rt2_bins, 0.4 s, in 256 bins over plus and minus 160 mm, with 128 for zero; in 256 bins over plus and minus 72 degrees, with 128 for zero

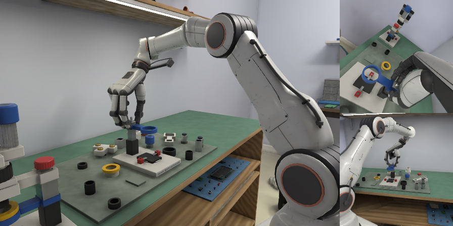R 644 97 147, -2 -3 -100, -30 95 -2, 31, tips 21 40 176, 33 92 178, 9 93 178, -14 61 80, -31 59 72. Base. Camera -117 462 359, 80 -56 -21, -57 -82 1

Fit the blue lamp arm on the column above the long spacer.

0 128 128 96 128 128 128 225 128 128 128 128 128 128 128 128 128 128 128 128 128 128 128 128 128 128
